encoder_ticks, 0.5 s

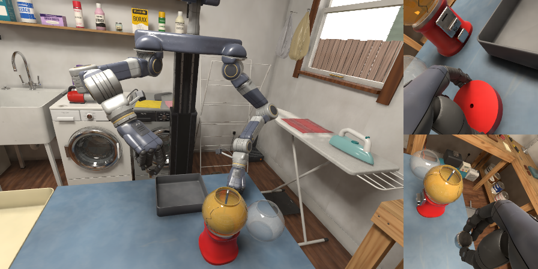R joints 42 84 -78 61 102 -67 -40, 644 -219 1134, 0 0 -100, 60 80 0, 18, tips 15 30 124, 24 67 125, 6 61 125, -10 43 56, -22 42 51. L joints 59 46 -113 86 25 -36 29, 483 125 837, 0 0 -100, -88 47 0, 87, tips 15 4 124, 24 -97 125, 6 -97 125, -11 -43 56, -22 -42 51. Torso joints 716. Base. Camera 1120 -219 1468, -87 25 -43, 24 97 9
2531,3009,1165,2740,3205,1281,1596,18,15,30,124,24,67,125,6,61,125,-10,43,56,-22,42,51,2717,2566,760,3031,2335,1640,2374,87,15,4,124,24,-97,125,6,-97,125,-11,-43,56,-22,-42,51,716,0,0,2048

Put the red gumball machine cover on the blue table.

2531,3009,1165,2740,3205,1281,1596,3,18,47,118,22,54,122,5,57,123,-11,42,56,-21,41,51,2717,2566,759,3031,2335,1640,2374,96,15,12,123,24,-107,124,6,-107,125,-10,-41,63,-21,-40,57,716,0,0,2048
